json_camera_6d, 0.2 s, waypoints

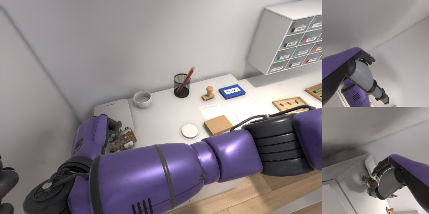R -165 135 632, 42 16 89, -53 -76 38, 59, tips 27 38 218, 42 121 219, 11 123 219, -18 75 98, -39 73 89. L -99 93 108, 49 -74 46, 86 33 -38, 168, tips 26 18 216, 37 -182 218, 7 -183 219, -22 -184 213, -49 -181 180. Camera 595, -6 -68 -73
{"right": {"position": [-0.165, 0.135, 0.632], "rotation": [-0.741, 0.629, 0.234, -0.525, -0.761, 0.382], "gripper": 0.059, "thumb": [0.027, 0.038, 0.218], "index": [0.042, 0.121, 0.219], "middle": [0.011, 0.123, 0.219], "ring": [-0.018, 0.075, 0.098], "little": [-0.039, 0.073, 0.089]}, "left": {"position": [-0.099, 0.093, 0.108], "rotation": [-0.136, -0.580, -0.803, 0.862, 0.331, -0.385], "gripper": 0.168, "thumb": [0.026, 0.018, 0.216], "index": [0.037, -0.182, 0.218], "middle": [0.007, -0.183, 0.219], "ring": [-0.022, -0.184, 0.213], "little": [-0.049, -0.181, 0.180]}}

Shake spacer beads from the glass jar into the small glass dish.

{"right": {"position": [-0.163, 0.134, 0.631], "rotation": [-0.766, 0.613, 0.193, -0.513, -0.765, 0.389], "gripper": 0.044, "thumb": [0.028, 0.065, 0.212], "index": [0.040, 0.108, 0.216], "middle": [0.010, 0.112, 0.215], "ring": [-0.018, 0.076, 0.098], "little": [-0.037, 0.072, 0.090]}, "left": {"position": [-0.098, 0.094, 0.108], "rotation": [-0.135, -0.580, -0.803, 0.862, 0.331, -0.384], "gripper": 0.168, "thumb": [0.026, 0.018, 0.216], "index": [0.037, -0.182, 0.218], "middle": [0.007, -0.183, 0.219], "ring": [-0.022, -0.184, 0.213], "little": [-0.049, -0.181, 0.180]}}
